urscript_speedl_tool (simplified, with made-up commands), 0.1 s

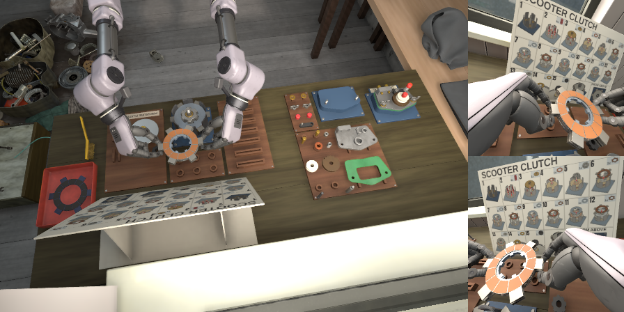R -224 714 352, 66 75 7, -1 10 -99, 7, tips 14 30 124, 22 59 125, 5 45 63, -12 43 56, -28 40 51. L -88 716 374, -76 63 -16, -31 -13 94, 6, tips 14 -31 124, 22 -59 125, 5 -44 63, -12 -43 56, -28 -40 51. Base. Camera 814, 0 91 42, 100 0 0

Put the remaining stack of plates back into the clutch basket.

right: speedl(in_tool([0.032, -0.139, -0.010, 0.06, 0.26, 0.03]), a=5)
right: rq_move(255)
right: set_thumb([0.000, 0.000, 0.000])
right: set_index([0.000, 0.000, 0.000])
right: set_middle([0.000, 0.000, 0.000])
right: set_ring([0.000, 0.000, 0.000])
right: set_little([0.000, 0.000, 0.000])
left: speedl(in_tool([-0.008, 0.126, -0.068, 0.00, 0.00, 0.00]), a=5)
left: rq_move(255)
left: set_thumb([0.000, 0.000, 0.000])
left: set_index([0.000, 0.000, 0.000])
left: set_middle([0.000, 0.000, 0.000])
left: set_ring([0.000, 0.000, 0.000])
left: set_little([0.000, 0.000, 0.000])
set_base([0.000, 0.000, 0.00])
